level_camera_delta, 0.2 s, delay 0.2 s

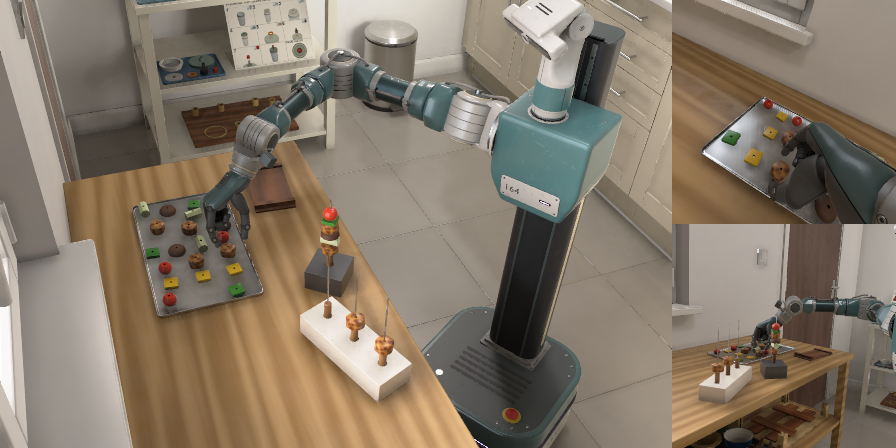R -204 1008 1190, 15 94 -30, -90 0 -44, 26, tips 15 18 124, 15 76 126, 7 43 74, -10 41 66, -22 39 60. Base. Camera 1820, 1 63 78, 100 -2 0

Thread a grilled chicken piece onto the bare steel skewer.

R498505500500500500501t500500500i500500500m500500499r500500499l500500500 B500500500
